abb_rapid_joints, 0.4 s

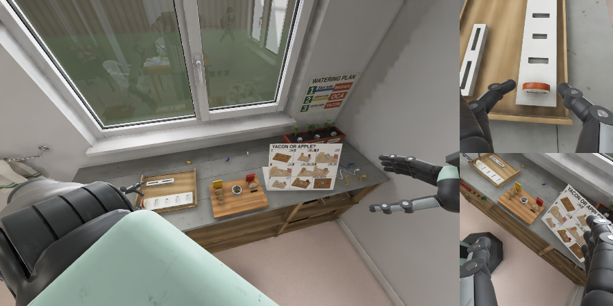R joints 66 67 -43 115 -71 23 145, 513 -184 1295, 21 72 -66, 98 -10 20, 126, tips 0 -75 145, 23 74 147, 0 74 147, -23 74 147. L joints -23 68 -47 38 19 66 135, 200 675 841, 50 -46 -73, -74 -66 -9, 57, tips 0 38 144, 23 -101 130, 0 -36 146, -23 -103 129. Torso joints 909. Base. Head 31 46. Camera 121 43 1637, 59 36 -72, 52 -85 0
T_ROB_R: MoveAbsJ [65.6,66.7,-42.7,115.1,-71.3,23.0,145.3], vmax, fine, tool0;
T_ROB_R: g_MoveTo 126.1;
T_ROB_R: Set_thumb [0.0,-75.3,145.1];
T_ROB_R: Set_index [23.0,73.6,146.7];
T_ROB_R: Set_middle [0.0,73.6,146.7];
T_ROB_R: Set_ring [-23.0,73.6,146.7];
T_ROB_L: MoveAbsJ [-23.0,68.2,-46.9,37.8,18.8,65.9,134.7], vmax, fine, tool0;
T_ROB_L: g_MoveTo 56.8;
T_ROB_L: Set_thumb [0.0,38.3,144.5];
T_ROB_L: Set_index [23.0,-101.2,130.3];
T_ROB_L: Set_middle [0.0,-36.2,146.2];
T_ROB_L: Set_ring [-23.0,-102.9,128.8];
Set_torso [908.8];
Set_base [0.0,0.0,0.0];
Set_head [31.4,46.0];

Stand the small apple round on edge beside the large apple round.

T_ROB_R: MoveAbsJ [65.6,66.7,-42.6,115.2,-71.2,23.0,145.3], vmax, fine, tool0;
T_ROB_L: MoveAbsJ [-13.9,62.1,-52.2,27.1,13.3,69.7,129.2], vmax, fine, tool0;
T_ROB_L: g_MoveTo 56.9;
T_ROB_L: Set_thumb [0.0,38.5,144.5];
T_ROB_L: Set_index [23.0,-103.3,128.2];
T_ROB_L: Set_middle [0.0,-35.9,146.4];
T_ROB_L: Set_ring [-23.0,-102.9,128.9];
Set_base [0.0,0.1,0.0];
